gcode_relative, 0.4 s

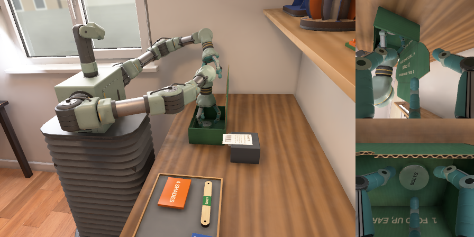R 497 170 35, 0 0 -100, 53 85 0, 72, tips 0 -44 146, 38 22 146, -39 22 147. L 529 358 211, 25 -59 -77, 59 72 -36, 68, tips 0 42 146, 36 -21 146, -36 -21 146. Base. Camera 596 -934 622, -19 87 -46, 98 18 -7

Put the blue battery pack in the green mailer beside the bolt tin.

T1 G91 G1 X-0.9 Y-25.5 Z78.4 A0.0 B0.0 C0.0 S72.7
T2 G91 G1 X0.0 Y0.0 Z0.0 A0.0 B0.0 C0.0 S68.2
